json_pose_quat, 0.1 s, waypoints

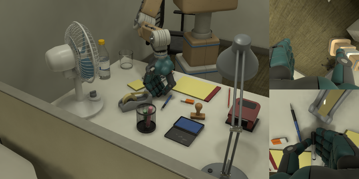R 503 -390 27, 2 2 -100, -71 -71 -3, 12, tips 0 -21 179, 43 17 183, 14 17 183, -14 17 183, -43 17 183. L 467 701 420, 3 0 -100, 0 -100 0, 156, tips 0 97 180, 43 -93 183, 14 -93 183, -14 -93 183, -43 -93 183. Camera 1710 -717 815, -84 14 -53, 18 98 -3
{"right": {"position": [0.503, -0.390, 0.027], "rotation": [0.013, -0.923, 0.384, -0.006], "gripper": 0.012, "thumb": [0.000, -0.021, 0.179], "index": [0.043, 0.017, 0.183], "middle": [0.014, 0.017, 0.183], "ring": [-0.014, 0.017, 0.183], "little": [-0.043, 0.017, 0.183]}, "left": {"position": [0.467, 0.701, 0.420], "rotation": [0.001, 1.000, -0.002, 0.014], "gripper": 0.156, "thumb": [0.000, 0.097, 0.180], "index": [0.043, -0.093, 0.183], "middle": [0.014, -0.093, 0.183], "ring": [-0.014, -0.093, 0.183], "little": [-0.043, -0.093, 0.183]}}

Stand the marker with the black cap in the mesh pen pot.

{"right": {"position": [0.503, -0.389, 0.024], "rotation": [0.012, -0.921, 0.389, -0.011], "gripper": 0.000, "thumb": [0.000, -0.012, 0.176], "index": [0.043, 0.011, 0.182], "middle": [0.014, 0.011, 0.181], "ring": [-0.014, 0.011, 0.182], "little": [-0.043, 0.011, 0.181]}}
